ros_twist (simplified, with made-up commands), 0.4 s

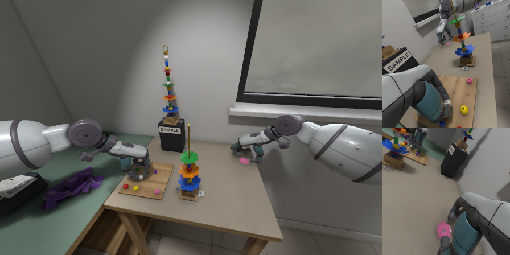R 777 -167 817, 0 0 -100, 42 91 0, 28, tips 24 25 133, 24 92 135, 9 54 93. L 582 283 839, -10 -9 -99, -64 76 0, 3, tips 22 -41 153, 24 -73 155, 9 -55 79. Base. Head 10 30. Camera 263 16 1272, 85 15 -50, 17 -99 0

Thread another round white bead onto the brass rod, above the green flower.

right_twist: {linear: {x: 0.000, y: 0.000, z: 0.000}, angular: {x: 0.00, y: 0.00, z: 0.00}}
right_gripper: {position: 0.028}
right_thumb: {thumb_x: 0.000, thumb_y: 0.000, thumb_z: 0.000}
right_index: {index_x: 0.000, index_y: 0.000, index_z: 0.000}
right_middle: {middle_x: 0.000, middle_y: 0.000, middle_z: 0.000}
left_twist: {linear: {x: -0.005, y: -0.063, z: 0.173}, angular: {x: 0.00, y: 0.00, z: -0.15}}
left_gripper: {position: 0.000}
left_thumb: {thumb_x: 0.000, thumb_y: 0.000, thumb_z: 0.000}
left_index: {index_x: 0.000, index_y: 0.000, index_z: 0.000}
left_middle: {middle_x: 0.000, middle_y: 0.000, middle_z: 0.000}
cmd_vel: {linear: {x: 0.000, y: 0.000}, angular: {z: 0.000}}
head: {pan: 0.00, tilt: 0.00}
